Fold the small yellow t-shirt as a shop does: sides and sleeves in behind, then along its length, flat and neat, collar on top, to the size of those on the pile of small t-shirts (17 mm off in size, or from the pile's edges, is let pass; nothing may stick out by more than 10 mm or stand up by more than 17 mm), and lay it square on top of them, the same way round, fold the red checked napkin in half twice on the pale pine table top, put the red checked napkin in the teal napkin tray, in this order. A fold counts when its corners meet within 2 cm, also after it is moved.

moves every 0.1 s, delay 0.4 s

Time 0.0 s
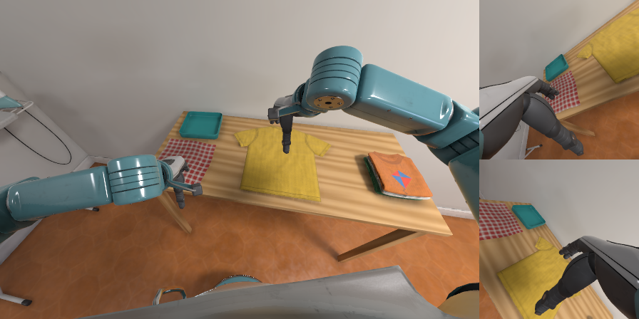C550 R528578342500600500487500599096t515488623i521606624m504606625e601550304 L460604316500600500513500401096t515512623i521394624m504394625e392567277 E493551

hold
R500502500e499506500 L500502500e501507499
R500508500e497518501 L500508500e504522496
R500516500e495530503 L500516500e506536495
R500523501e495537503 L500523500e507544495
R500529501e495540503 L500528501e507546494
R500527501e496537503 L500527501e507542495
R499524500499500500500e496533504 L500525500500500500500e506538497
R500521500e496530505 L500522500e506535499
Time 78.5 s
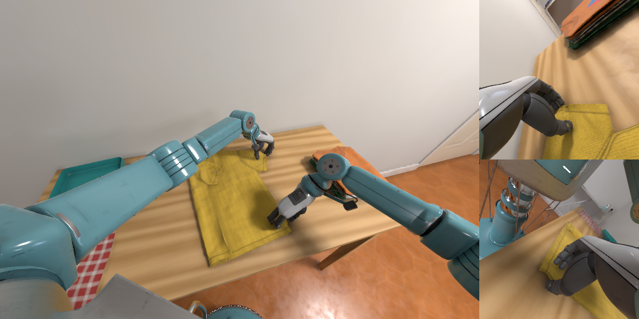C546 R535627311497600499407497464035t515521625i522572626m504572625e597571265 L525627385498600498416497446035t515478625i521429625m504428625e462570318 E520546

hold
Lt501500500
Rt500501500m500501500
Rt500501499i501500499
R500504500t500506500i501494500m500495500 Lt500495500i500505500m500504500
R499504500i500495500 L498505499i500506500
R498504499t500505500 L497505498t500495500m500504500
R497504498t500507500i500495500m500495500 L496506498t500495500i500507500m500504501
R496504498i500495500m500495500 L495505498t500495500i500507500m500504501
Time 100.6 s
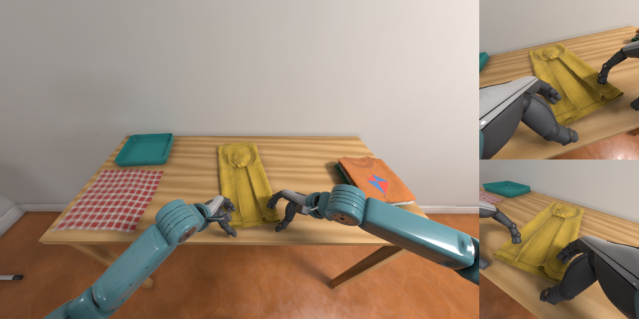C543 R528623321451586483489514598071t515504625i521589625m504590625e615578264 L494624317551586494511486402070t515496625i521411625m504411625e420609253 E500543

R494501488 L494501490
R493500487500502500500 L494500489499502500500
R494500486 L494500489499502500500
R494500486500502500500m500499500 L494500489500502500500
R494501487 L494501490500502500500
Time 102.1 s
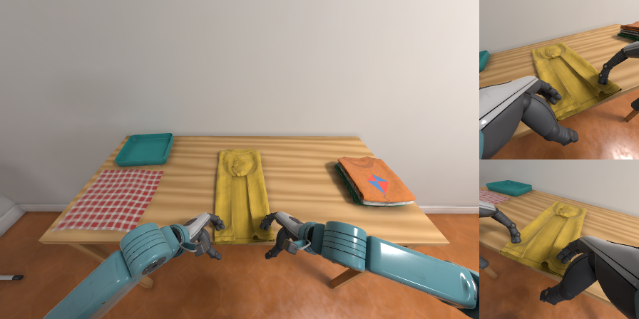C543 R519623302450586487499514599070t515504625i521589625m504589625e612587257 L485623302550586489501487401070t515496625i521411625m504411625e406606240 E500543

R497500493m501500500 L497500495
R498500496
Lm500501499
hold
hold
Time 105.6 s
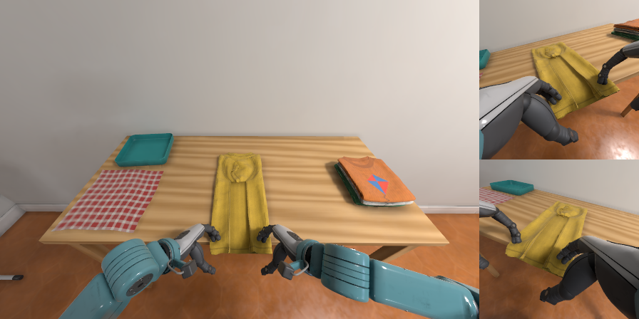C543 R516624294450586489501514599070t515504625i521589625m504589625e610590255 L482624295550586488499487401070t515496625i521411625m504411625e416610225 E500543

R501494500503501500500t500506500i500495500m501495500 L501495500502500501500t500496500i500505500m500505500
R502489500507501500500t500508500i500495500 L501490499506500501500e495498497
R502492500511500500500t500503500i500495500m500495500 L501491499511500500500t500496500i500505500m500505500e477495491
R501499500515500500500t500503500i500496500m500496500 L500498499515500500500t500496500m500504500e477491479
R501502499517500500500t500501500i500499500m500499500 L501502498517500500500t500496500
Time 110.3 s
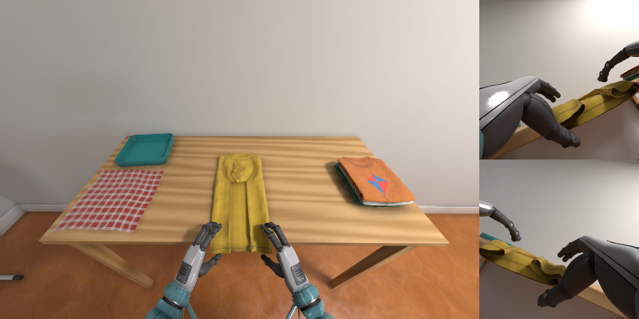C543 R519631303451550571500418557084t515497625i521596625m504596625e606599233 L483631304551550570500582442084t515503625i521403626m504404625e431605195 E500543

R500500508 L500500508
R499500509 L500500508
R499500508 L500500508
R500499508 L500499508
R501499508 L500499508
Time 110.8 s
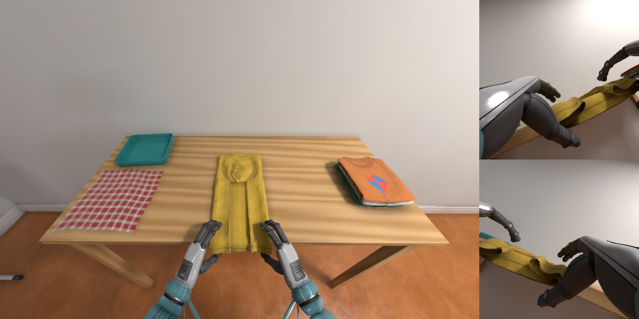C543 R519631306451550571500418557084t515497625i521596625m504596625e605600234 L483632307551550570500582443084t515503625i521403626m504404625e431607198 E500543

R500499507 L500499507
R500497504 L500497505
R500496501 L500496501
R500496498 L501496498
R500497496 L500497495
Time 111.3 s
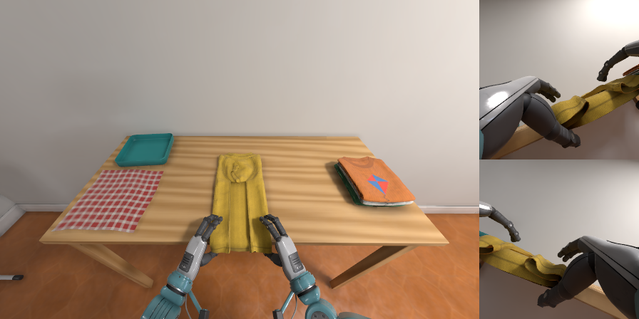C543 R519631310451550571500418557084t515497625i521596625m504596625e604600236 L483631311551550570500582442084t515503625i521403626m504404625e431608201 E500543

R500497495 L500497495501500500500
R500497495 L500497495
R500497495 L500497495
R500497495 L500496495
R500496495 L500495496
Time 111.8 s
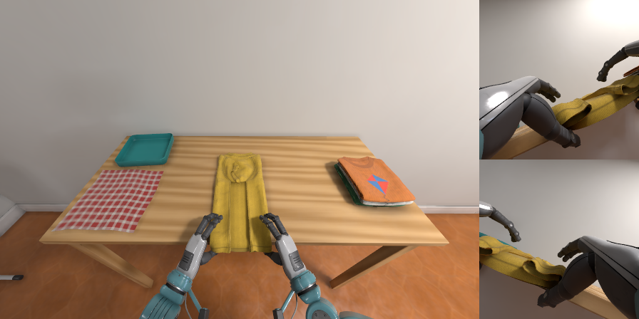C543 R519629309451550571500418557084t515497625i521596625m504596625e605600236 L483629310551550571499582443084t515503625i521403626m504404625e430608200 E500543

R500495496 L500495496
R500494497 L500495497
R500494498 L500495498
R500494499 L500494498
R500495499 L500494498
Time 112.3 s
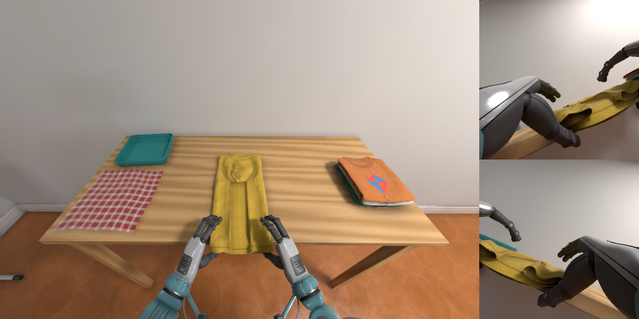C543 R519627307451550571500418557084t515497625i521596625m504596625e606599234 L483627307551549571499582443084t515503625i521403626m504404625e430606197 E500543

R500494499 L500494499
R500493499 L500494500
R500494500 L500493500
R500494500 L500494500
L500497500
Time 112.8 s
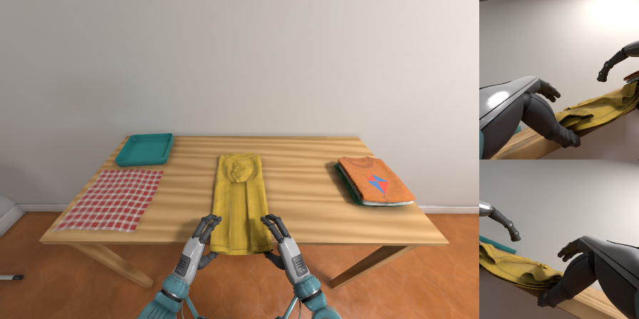C543 R519624306451550571500418557084t515497625i521596625m504596625e607598234 L483624306551549571499582443084t515503625i521403626m504404625e429606196 E500543

hold
hold
R500501499501501500500t500502500i500497500m500497500 L500500499t500498500i500502500m500503500
R500502498t500507500i500492500m500491500 L500501498t500493500i500508500m500508500
R500503498t500511500i500488500m500488500 L500502498t500489500i500511500m500512500
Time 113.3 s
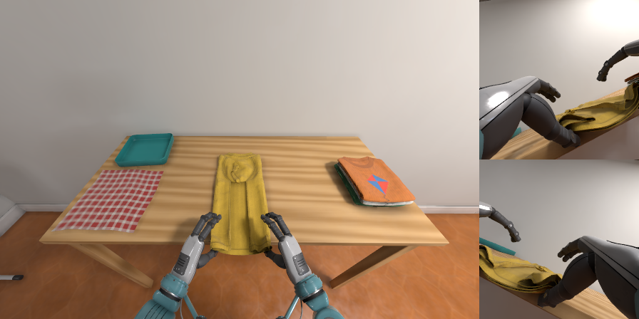C543 R519622306451550571500418558084t515497625i521596625m504596625e608598233 L483622306551549571499582443084t515503625i521403626m504404625e429605196 E500543

R500502498t500510500i500488500m500488500 L500503498t500490500i500511500m500512500
R499502498t500510500i500488500m500488500 L500503498t500490500i500511500m500512500
R499502498t500510500i500490500m500490500 L500502498t500490500i500511500m500511500
R500503498t500509500i500495500m500495500 L500502498t500491500i500505500m500505500
R500502498t500501500i500498500 L500502498t500498500i500505500m500504500
R500502498t501513498i500489498m500494499 L500502498t500497500
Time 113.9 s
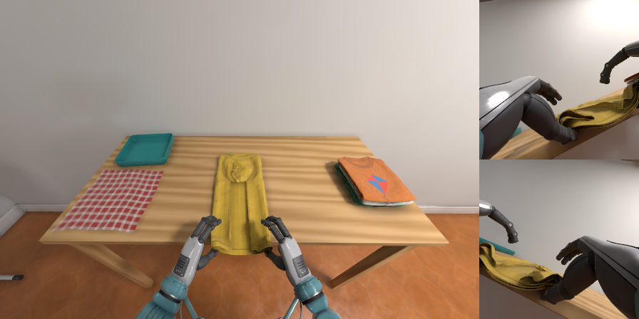C543 R519623305451549572501418557060t515508625i521583625m504583625e607598233 L483623305551549571500582443061t515492625i521416626m504417625e429605195 E500543

R500502498t500503500i500498500m500499500 L500502498
R500503498t500510498i500494499m500496499 L500502498t500488498i500508499m500504499
R500503498t499497501i500505501m500502501 L500502498t500498500i500502500m500501500
R500503498t499498500 L500502498i500499500m500499500
R500502498 L500502498
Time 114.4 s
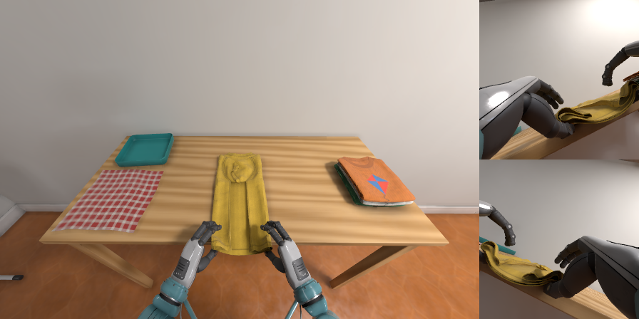C543 R519624304451549572501418557037t516520624i521571625m504573625e607598232 L483624304551549571500582443043t515484625i521425626m504426625e429605194 E500543

R500502498i500501500 L500502498t500502500
R500502498t500499500 L500502499i500499500
L500502499
hold
L500500500499500500500
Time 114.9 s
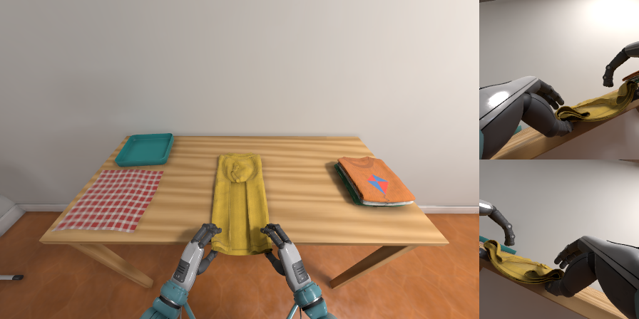C543 R519625303451549572501418557039t515520624i521574626m504574626e607598232 L483625303551549571499582443039t515480625i521426625m504426625e430604193 E500543

hold
hold
hold
R500501499t500505500i500495500m500494500 L500501499t500494500i500505500m500505500
R500501498 L500501498
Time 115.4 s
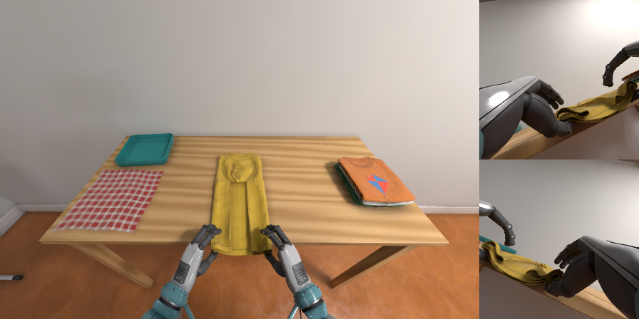C543 R519626303451549572501418557040t515519624i521574625m504574626e607599232 L483626303551550570500582442040t515481624i521426626m504426625e430604193 E500543

R500502498t500505500i500495500m500494500 L500502498i500505500m500505500
R500502498t500504500i500495500m500494499 L500502498t500496500i500506500m500505500
R500502498t500504500i500495500m500494500 L500502498t500496500i500505500m500505500
R500501498499500501500t500504500i500495500m500494500 L500502497t500496500i500506500m500505500
R500501498t500504500i500495500m500495500 Lt500495500i500506500m500505500
R500502497t500504500i500495500m500494500 L500502498t500495500i500506500m500505500
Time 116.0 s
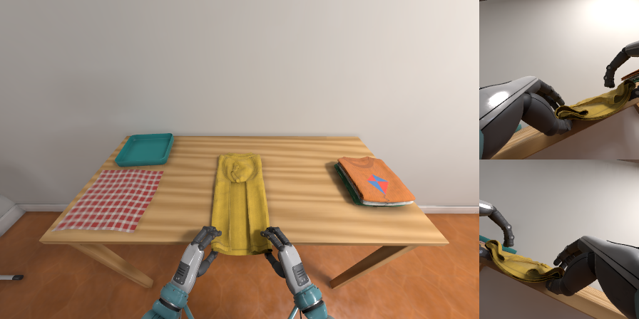C543 R519626302451549572501418557029t515524624i521569625m504568626e607599231 L483626302551550570500582442030t515475624i521431626m504431625e430604193 E500543

Rt500504500i500495500m500494500 L500502498501500500500t500495500i500506500m500505500
R500501498t500504500i500494500m500495500 L500501498t500495500i500506500m500505500
Rt500505500i500494500m500494500 Lt500495500i500506500m500505500
Rt500505500i500494500m500494500 L500500499t500495500i500506500m500505500
Rt500505500i500494500m500494500 Lt500495500i500507499m500505500
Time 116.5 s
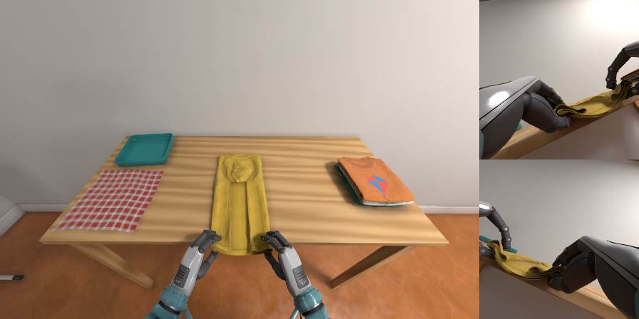C543 R519627301451550572501418558015t515530624i521561626m504559626e607599231 L483627301551550570499582442015t515469625i521440626m504439625e430603192 E500543

Rt500505500i500494499m500493499 Lt499495500i500507499m500506500
Rt500506500i500493498 Lt499493499i500506498m500506499
Rt500507499 Lt500497499m500507499
Rt501517494i499489496m501493496 Lt500488497i499507498m500504498
Rt503531486i497479491m501487493 Lt502472489i498516493m501508495
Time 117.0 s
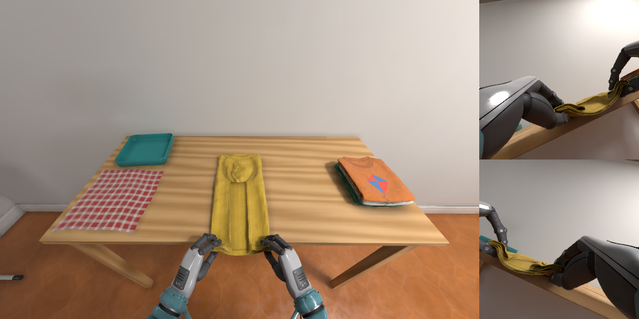C543 R519627300451549572501418557002t515535625i521553626m504552626e607599231 L483627301551549571499582443003t516464625i521448626m504445626e430603192 E500543

Rt505541478i496472485m501483490 Lt504459480i497524487m501512492
Lt505457477i497528485m501514492
hold
hold
R501494502495500499500e505496503 L500494503494500500500
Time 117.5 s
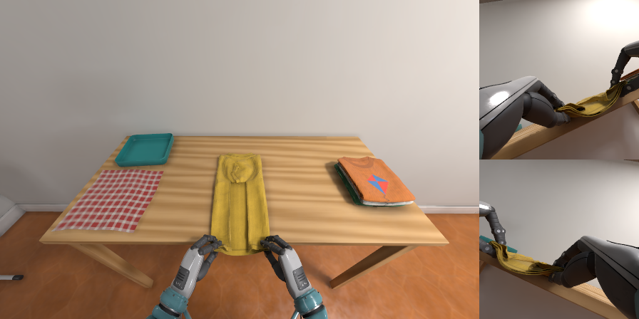C543 R519627300451549572501418557000t515535625i522550626m506550627e607599231 L483627301551549571500582443000t515464626i521449626m504449626e430603192 E500543

R501488504490500499500 L500488505489500500500
R500483509486500500500 L500483509486501500500
R500481512485500500500 L499481512484501500500
R500480514484500500500 L499480514483500501500
R501480514483500501500 L499481515483499501500t505457477
R501480517484500501500 L500481517484500500500
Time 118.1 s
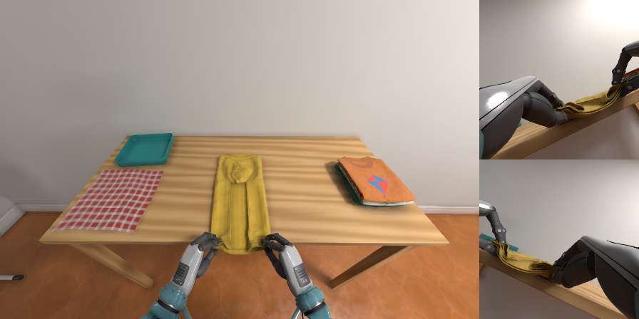C543 R519624301451556567501424565000t515536625i521550626m505550627e609597231 L483624302551556565499576435000t516464625i521449626m505450625e427603193 E500543

R500481520485500500500 L499481520485500500500
R500482521485500500500 L499482521486500500500
R500482521485499500500 L499482521486500500500
R500482521485499500500e500484538 L500481522485500500500
R500482521486500500500e499483537 L500481522485500501500
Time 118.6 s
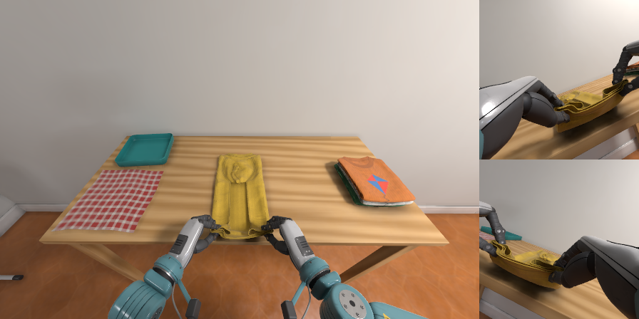C543 R519614309451572548501445584000t515536625i521550626m505550627e612593242 L483615309551573546499554416000t515464626i521449626m505450625e423609208 E500543

R500483519489500500500 L500482519489500501500e505502551
R500483517492500500500 L499484517492500500500e497497545
R500484517493500500500 L499485517494500500500e492493542
R500485517494500500500 L499485518494500500500e496492540
R500484517494500500500 L500485518494500501500
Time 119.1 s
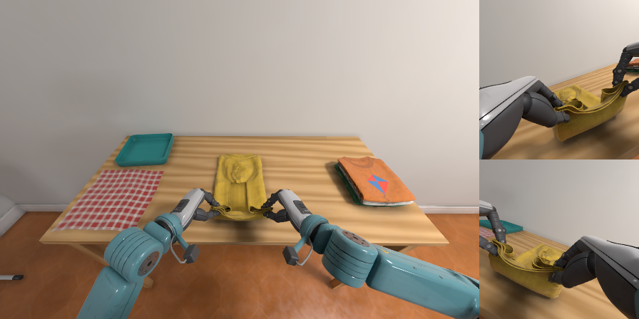C543 R520605319451582528501468595000t515536625i521550625m505550627e612586260 L483605320551582526499531405000t515464626i521449626m505450625e427613234 E500543

R500484517494500500500 L500484517494500500500
R500484518494500500500 L500484517494500500500e500487534
R500484518494500500500 L500484517495500500500e493484535
R500484517495500500500 L499484517495500500500e496483533
R500485517495500500500 L499484518494500500500
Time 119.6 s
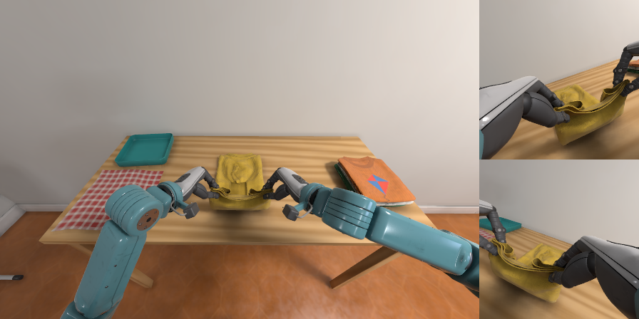C543 R520597328451585518501479598000t515536625i521550625m505550627e610579271 L483597328550585517498520402000t515464626i521449626m505450625e426609254 E500543

R500485519494500501500 L500485520494500500500
R500487521493500501500 L500487521493500500500e501481529
R500488523493501500500 L500488522493500500500e495477529
R500490523493500500500 L499490523493500500500e498478526
R500497522493500500500 L500497522493500500500e503484519
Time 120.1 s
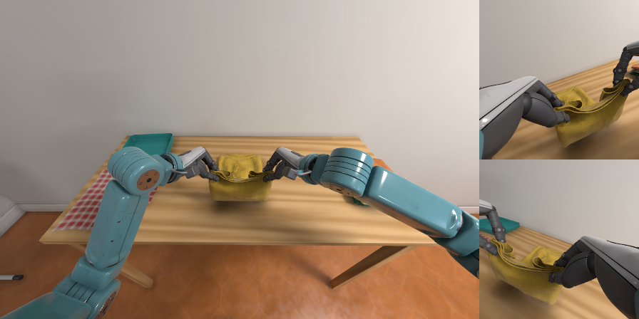C543 R519589337450586509501489599000t515536625i521550625m505550627e606574279 L483589337550586508498510400000t515464626i521449626m505450625e426601271 E500543

R501505521493500500500 L501505521493500500500e505488514
R500510521493500500500 L501510521493500500500e500488512
R500512521493500500500 L500512521493500500500e496486512
R499515521493500500500 L499515521493499500500e498488511
R500517521493501500500 L499517521493499500500
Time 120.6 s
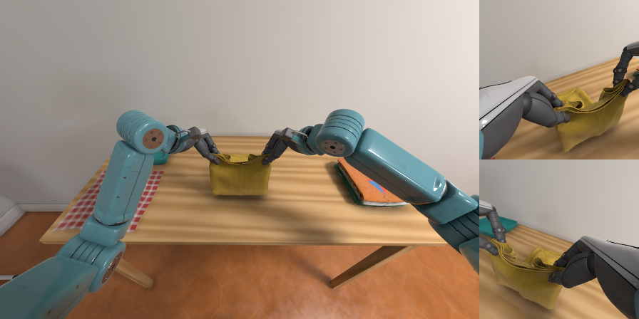C543 R520585348450587498501503600000t515536625i521550625m505550627e600569287 L483585348550586496498497400000t515464626i521449626m505450625e426592283 E500543

R500519521493501500500 L500519520493500500500
R500519520494500500500 L500519520494500500500e504488510
R500519520494500500500 L500519520494500500500e502485511
R500518519494500500500 L499517520494499500500e504484512
R500512513496500500500 L500511513496500500500
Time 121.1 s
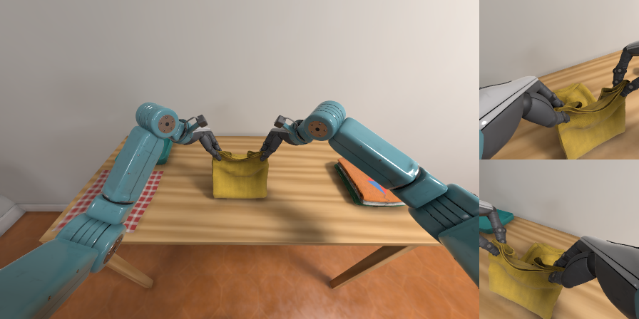C543 R520592358450585486501516599000t515536625i521550625m505550627e593568292 L483592359550585485499483401000t515464626i521449626m505450625e427585289 E500543

L500504505
hold
hold
hold
hold
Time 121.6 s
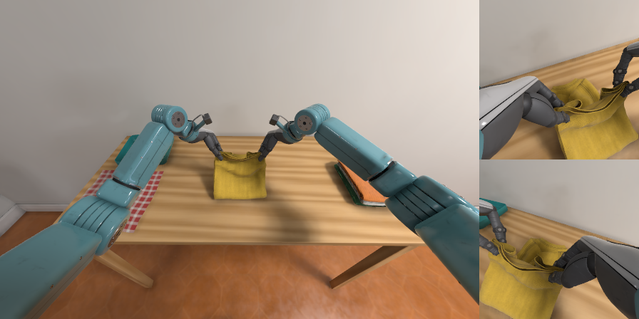C543 R519601367450583478500526597000t515536625i521549625m505550627e586568295 L483600367550583476498473404000t515464626i521449626m505450625e429580293 E500543

R501493501499501500500 L500493501e496494504
R501486502 L500486502499499500500e494488507
R500482503 L499482503e496486508
R500482503499500499500 L499483503
R500482503 L499483503
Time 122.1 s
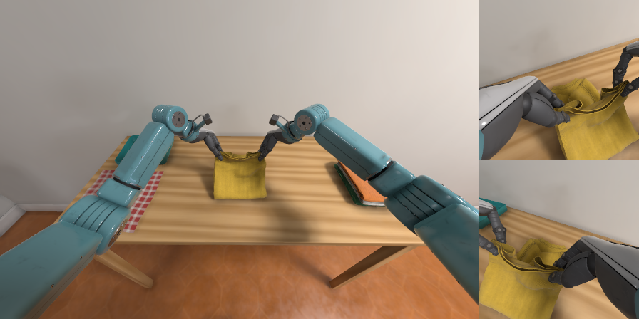C543 R520599367450584478501526597000t515536625i521549625m505550627e586568295 L483599367550583477498474403000t515464626i521449626m505450625e428579294 E500543

R500482504499500500500 L500482503499500501500
R501483504 L500483503
R501484503 L500484503
R500490502 L499490502
hold
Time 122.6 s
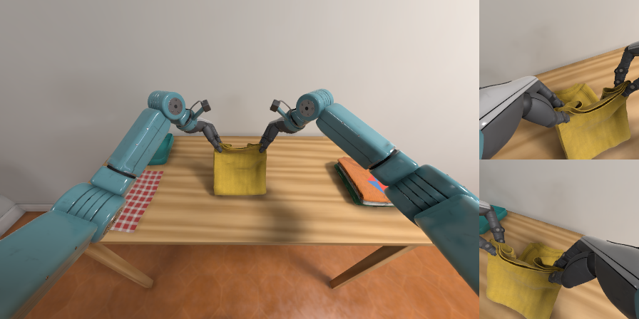C543 R520590369450584477502527596000t515536625i521549625m505550627e585562298 L483590369550583476499473404000t515464626i521449626m505450625e428573297 E500543

R500500500
L500500500
hold
hold
hold
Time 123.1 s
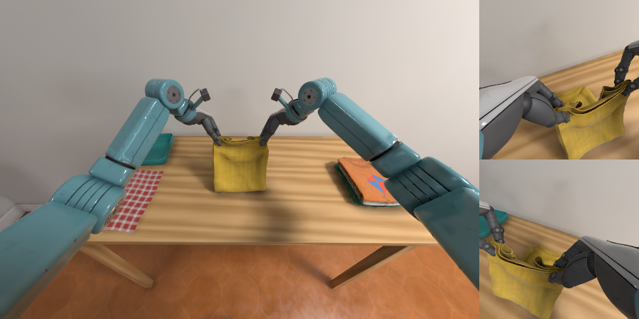C543 R520586369450583477502527596000t515536625i521549625m505550627e584560299 L483586370549583476499472404000t515464626i521449626m505450625e428570299 E500543

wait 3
R500504505497500500500 L500504505498500500500
R500508511496500500500 L500508511496500499500
R500510514495499500500 L501510514495500499500
R500510514495500500500 L501510514495500500500
R500509512496500500500 L500509512496500500500
R500509511497500500500 L500509511496500500500
R500509510497500500500 L500509511497500500500
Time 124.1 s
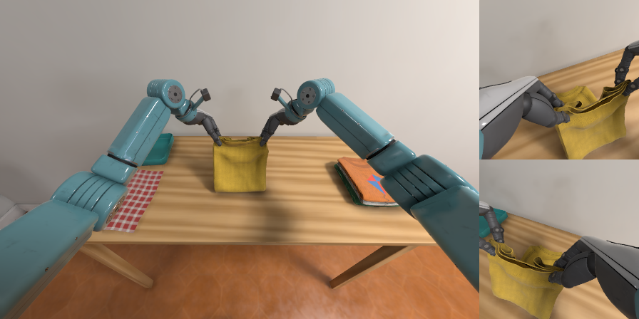C543 R520588372450582474501531595000t515536625i521549625m505550627e579558301 L483588373550582473499469405000t515464626i521449626m505450625e431567300 E500543

R500509509497500500500 L500508510497500500500
R500505506
R500502502
hold
hold
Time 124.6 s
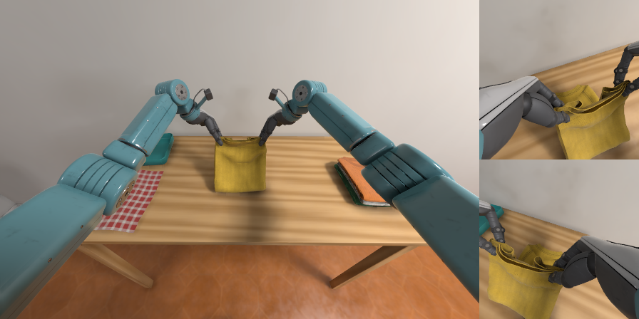C543 R520593378450580467501538592000t515536625i521549625m505550627e569554304 L483593378550580466499462408000t515464626i521449626m505450625e438558304 E500543

hold
hold
hold
hold
hold
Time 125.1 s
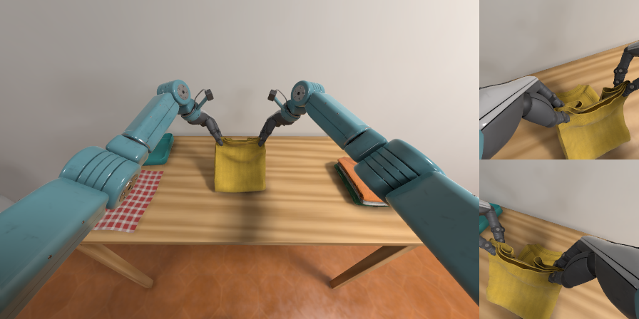C543 R520594379450580467501539592000t515536625i521549625m505550627e568554304 L483593379550579466499461408000t515464626i521449626m505450625e439557304 E500543

R500500498499500500500 L500500498 B502500500
R500500496 L500500496 B504500500
R500500495 L500501495 B505500500
R500500493 L500501494 B506500500
R500500491 L500500491 B508501500
R500500491 L500500490 B509501499
R500501490 L500501489 B510500499
R500500487 L500500488 B512500500
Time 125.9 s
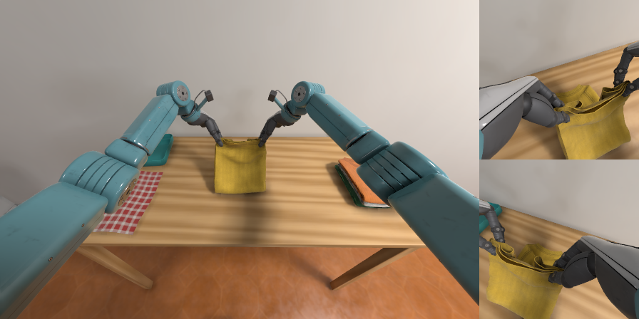C543 R520593377450580466501540592000t515536625i521549625m505550627e571556303 L483594377550579466499461408000t515464626i521449626m505450625e437561303 E500543

R500500486 L500499486 B513500500
R500500486 L499500485 B514500500
R500500484e516505494 L500500484 B514500500
R500500483 L501500484 B515501500
R500500483 L500500483 B516501500
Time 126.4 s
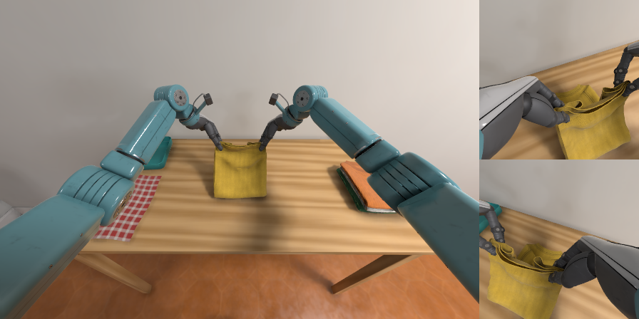C543 R520594370450580466501539592000t515536625i521549625m505550627e578560300 L483593370550580466499461408000t515464626i521449626m505450625e433568299 E500543

R500500483 L499500483 B516500500
R501500483 L500501483 B516500499
R501499482 L501500482 B516501499
R500500483 L500500482 B516501500
R499500483 L499500483 B516500500
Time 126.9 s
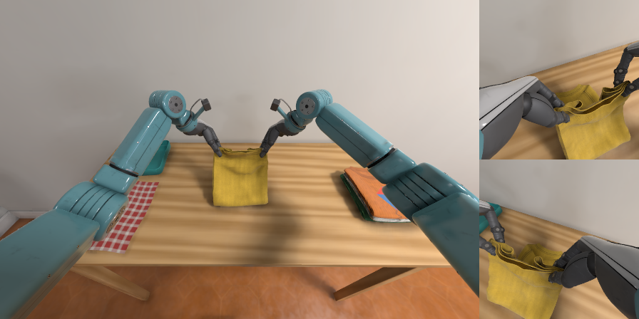C543 R520594361450580466501539592000t515536625i521549625m505550627e585564296 L483594361550580466499461408000t515464626i521449626m505450625e428575295 E500543

R500500484 L500500483 B516500500
R501500484 L501500484 B515500500
R500500485 L500500485 B514500500
R500500485 L500500486 B513501499
R500500487 L500500487e493504495 B512501499
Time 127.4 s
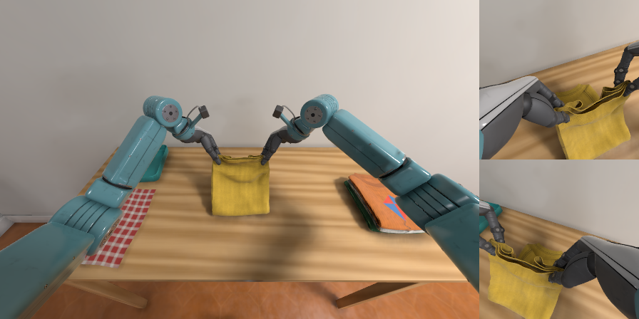C543 R520594352450580466501539592000t515536625i521549625m505550627e591567293 L483593352550580466499461408000t515464626i521449626m505450625e424580291 E500543

R500500488 L500500488 B511500500
R500500489 L500500489 B510500500
R501500491 L500500490 B509500500
R500500493 L500500492 B507500500
R499500494 L500500494 B506500500
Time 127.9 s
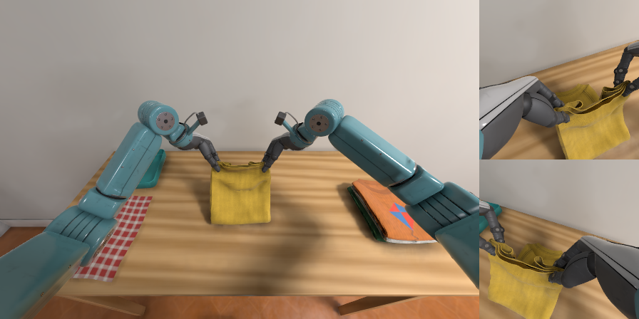C543 R520594345450580466501539592000t515536625i521549625m505550627e595568291 L483593346550580466499461408000t515464626i521449626m505450625e421583289 E500543

R500500495 L500500495 B504500500
R500500497 B503500500
hold
hold
hold
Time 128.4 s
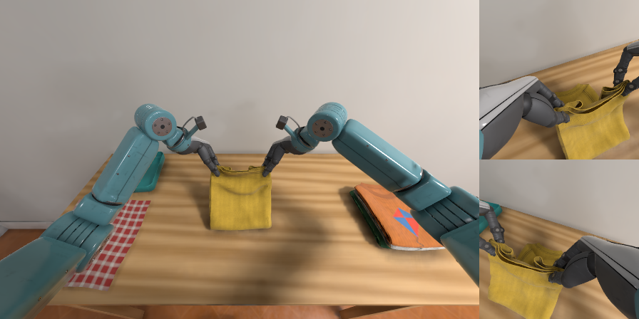C543 R520594342450580466501540592000t515536625i521549625m505550627e596569289 L483594342550579466499461408000t515464626i521449626m505450625e420585287 E500543

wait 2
R500504504498500500500 L500504504498500500500
R500508508497500500500 L500509508497500500500
R500511511497500500500 L500511511496500500500
R500511511497500500500 L500511511496500501500
R500510511496500500500 L500510510496500501500
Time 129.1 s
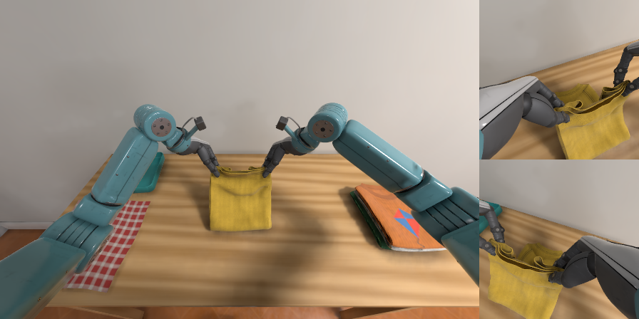C543 R520594342450579465501541591000t515536625i521549625m505550627e596569289 L483594342550579465499460408000t515464626i521449626m505450625e420585287 E500543

R500510510496500500500 L501510510496500501500
R500511510496500500500 L501511510496500500500
R500511509496500500500 L500512509496499500500
R500512508496500500500 L499512508495499500500
R500512507496500500500 L500512508495500500500
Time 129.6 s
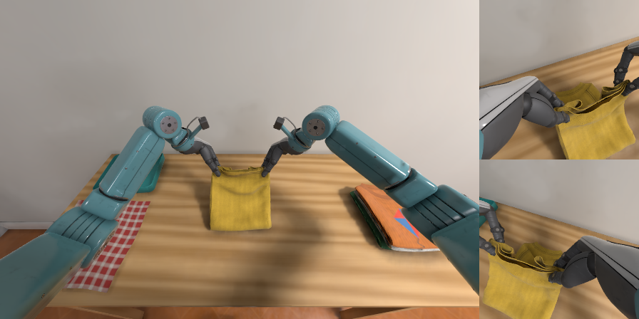C543 R520599347450577460501546589000t515536625i521549625m505550627e592570292 L483599347549577460499454411000t515464626i521449626m505450625e423583290 E500543

R500512508495500500500 L500512508496500500500
R500512508495500500500 L500512507496500500500
R499514507494500499500 L500514507494500500500e504492506
R500516507494500499500 L500516507493500500500e504488508
R500517507493500500500 L499517508493500500500e507488508
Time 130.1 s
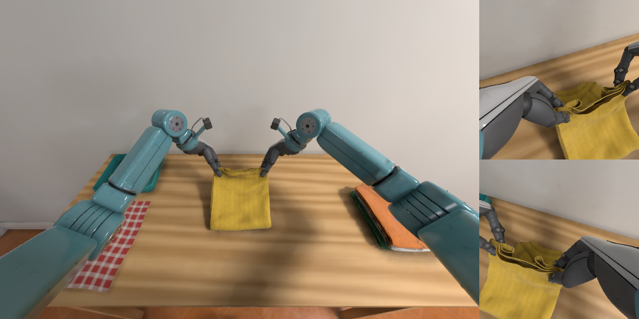C543 R520605351450573455500553585000t515536625i521549625m505550627e586570294 L483605351550573453499446416000t515464626i521449626m505450625e427581292 E500543

R500516507493500500500 L500516507493500500500
R500516506494500500500 L501515506494500500500
R500515506494500500500 L500514505494500501500
R500514505494501500500 L500515505494500501500
R500513504495501500500 L500514505495500500500
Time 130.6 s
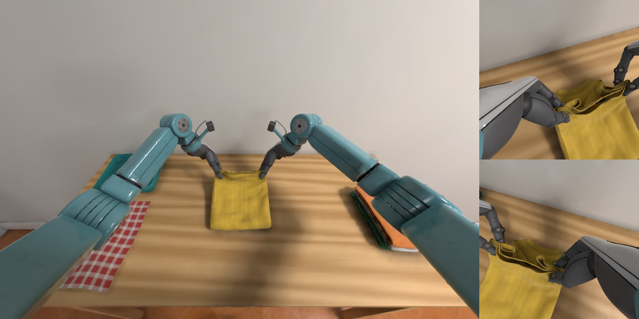C543 R520613355450568446500563578000t515536625i521549625m505550627e578569297 L483613355550567445499437422000t515464626i521449626m505450625e431576296 E500543

R500513503495500500500 L500513503495500500500
R500511502496500500500 L500511501495499500500
R500506501497500499500 L500506501
R500503500499500499500
L500500500
